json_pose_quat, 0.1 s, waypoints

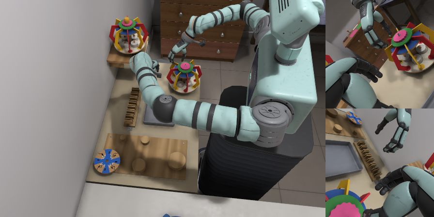R 410 -253 195, -3 3 -100, 82 57 -1, 38, tips 13 14 104, 17 65 105, 4 65 105. L 494 -108 211, -2 -4 -100, 5 100 -4, 61, tips 13 -3 105, 18 -76 105, 3 -76 105. Base. Camera 243 674 1082, 15 -56 -81, -97 -25 0
{"right": {"position": [0.410, -0.253, 0.195], "rotation": [0.019, -0.465, -0.885, -0.007], "gripper": 0.038, "thumb": [0.013, 0.014, 0.104], "index": [0.017, 0.065, 0.105], "middle": [0.004, 0.065, 0.105]}, "left": {"position": [0.494, -0.108, 0.211], "rotation": [0.011, -0.024, -0.999, 0.019], "gripper": 0.061, "thumb": [0.013, -0.003, 0.105], "index": [0.018, -0.076, 0.105], "middle": [0.003, -0.076, 0.105]}, "base": [0.000, 0.000, 0.000]}

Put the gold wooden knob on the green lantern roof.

{"right": {"position": [0.381, -0.158, 0.148], "rotation": [0.016, -0.492, -0.870, -0.010], "thumb": [0.013, 0.013, 0.104], "middle": [0.004, 0.066, 0.105]}, "left": {"position": [0.499, -0.104, 0.211], "rotation": [0.007, -0.019, -1.000, 0.012], "gripper": 0.060, "thumb": [0.013, -0.002, 0.105]}, "base": [-0.001, 0.000, -0.001]}
